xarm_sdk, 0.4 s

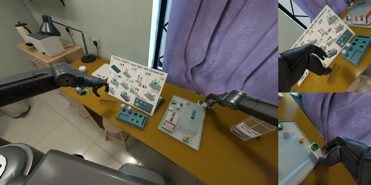R 589 -314 842, 1 0 -100, 100 0 1, 17, tips 13 25 104, 20 55 105, 5 54 104, -8 36 47, -18 35 43. L 421 299 964, 1 -1 -100, -88 48 -1, 33, tips 12 -16 105, 20 -62 105, 5 -62 106, -8 -34 55, -18 -32 50. Base. Head 14 49. Camera 129 20 1370, 64 16 -75, 25 -97 0
right.set_servo_cartesian([588.6, -314.1, 842.2, 179.3, 0.2, 89.9])
right.set_gripper_position(175)
right.move_thumb(12.8, 25.3, 103.9)
right.move_index(19.6, 54.8, 104.8)
right.move_middle(4.7, 54.2, 104.4)
right.move_ring(-8.2, 35.7, 47.3)
right.move_little(-18.4, 35.4, 42.9)
left.set_servo_cartesian([421.1, 298.5, 963.9, -179.5, -0.1, -118.5])
left.set_gripper_position(349)
left.move_thumb(12.2, -16.4, 104.7)
left.move_index(20.3, -61.8, 105.2)
left.move_middle(4.7, -62.4, 105.7)
left.move_ring(-8.2, -33.7, 55.2)
left.move_little(-18.1, -32.4, 49.6)
base.move(0.0, 0.0, 0.0)
head.move(14.4, 48.6)

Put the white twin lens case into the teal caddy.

right.set_servo_cartesian([536.7, -251.0, 893.1, 179.8, 0.0, 120.5])
right.set_gripper_position(20)
right.move_thumb(14.6, 41.9, 98.0)
right.move_index(18.6, 45.8, 102.4)
right.move_middle(4.5, 46.4, 101.4)
right.move_ring(-8.2, 35.8, 47.0)
right.move_little(-18.0, 35.0, 42.9)
left.set_servo_cartesian([421.2, 298.6, 964.0, -179.5, -0.1, -118.5])
left.set_gripper_position(348)
left.move_thumb(12.1, -16.6, 104.7)
left.move_index(20.0, -62.4, 105.6)
left.move_ring(-8.3, -34.1, 54.9)
left.move_little(-17.9, -32.5, 49.5)
base.move(-0.1, 0.1, 0.0)
head.move(14.2, 48.6)
